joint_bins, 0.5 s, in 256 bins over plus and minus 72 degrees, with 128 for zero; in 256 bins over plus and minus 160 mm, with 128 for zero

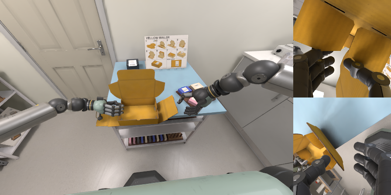R joints 121 81 -116 128 -57 17 -90, 450 -250 114, 22 51 -83, -55 -64 -54, 44, tips 0 -31 145, 23 30 147, 0 30 147, -23 29 147. L joints 62 63 -82 101 -23 44 -17, 507 106 78, 0 -97 -23, 93 8 -35, 15, tips 0 12 141, 23 -24 146, 0 -22 146, -23 -22 146. Torso joints 684. Base. Head -6 47. Camera 129 -9 551, 68 -7 -73, -10 -99 0

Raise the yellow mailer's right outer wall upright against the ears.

113 132 121 121 154 132 82 88 128 128 128 128 128 128 128 128 128 128 128 128 128 128 128 128 128 128 128 55 128 128 128 128 128 128 128 128 128 128 128 128 128 128 128 128 128 128
